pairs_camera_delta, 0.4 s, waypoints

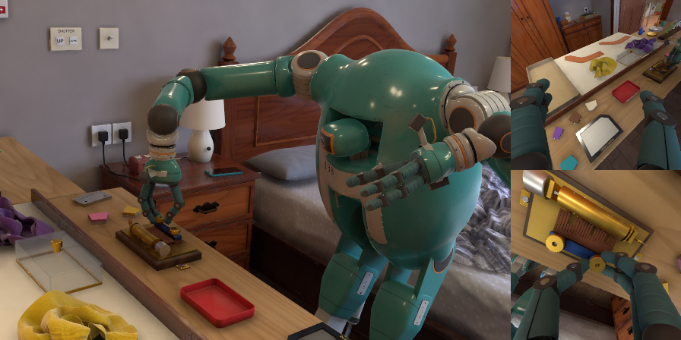R -221 110 1447, -6 95 30, -93 -16 33, 15, tips 0 -17 145, 12 16 147, -12 15 146. L 173 30 990, -93 36 3, -2 -14 99, 126, tips 0 75 145, 12 -74 147, -12 -74 147. Base. Camera 630, 7 -95 -31

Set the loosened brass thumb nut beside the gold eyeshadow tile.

R: position x=+0 y=-2 z=+0 rotation rx=+3.7 ry=-52.6 rz=-16.3 grip=-15 thumb thumb_x=+0 thumb_y=+20 thumb_z=-9 index index_x=+0 index_y=-17 index_z=-7 middle middle_x=+0 middle_y=-15 middle_z=-6 | L: position x=+0 y=+0 z=+0 | base forward=+0 left=+0 turn_left=+0.0
